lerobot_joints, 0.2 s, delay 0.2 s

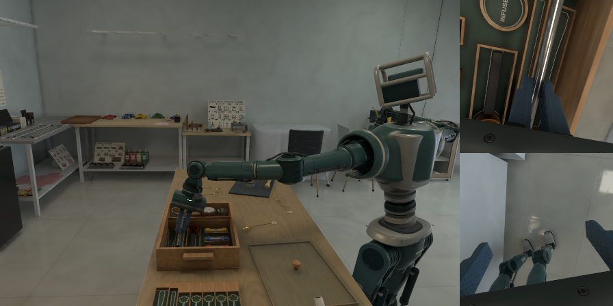R joints 100 89 -82 120 -82 92 -136, 372 -376 1164, 21 11 -97, -19 -97 -15, 110. L joints 53 87 -58 46 -103 73 113, 294 817 1041, -1 32 -95, 48 83 28, 11. Torso joints 501. Base. Camera -632 1269 1577, 79 -55 -25, -57 -82 2
{"right_j1.pos": 100.0, "right_j2.pos": 88.9, "right_j3.pos": -82.1, "right_j4.pos": 120.3, "right_j5.pos": -81.7, "right_j6.pos": 91.6, "right_j7.pos": -135.9, "right_grip.pos": 100, "left_j1.pos": 52.7, "left_j2.pos": 86.8, "left_j3.pos": -57.8, "left_j4.pos": 46.2, "left_j5.pos": -102.8, "left_j6.pos": 73.1, "left_j7.pos": 112.8, "left_grip.pos": 10, "t1.pos": 501.4, "forward.pos": 0.0, "left.pos": 0.0, "turn_left.pos": 0.0}

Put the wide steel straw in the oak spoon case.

{"right_j1.pos": 100.0, "right_j2.pos": 88.9, "right_j3.pos": -82.1, "right_j4.pos": 120.3, "right_j5.pos": -81.7, "right_j6.pos": 91.6, "right_j7.pos": -135.9, "right_grip.pos": 100, "left_j1.pos": 49.2, "left_j2.pos": 85.3, "left_j3.pos": -59.6, "left_j4.pos": 44.5, "left_j5.pos": -99.9, "left_j6.pos": 68.6, "left_j7.pos": 113.2, "left_grip.pos": 0, "t1.pos": 501.4, "forward.pos": 0.1, "left.pos": -0.1, "turn_left.pos": 0.0}
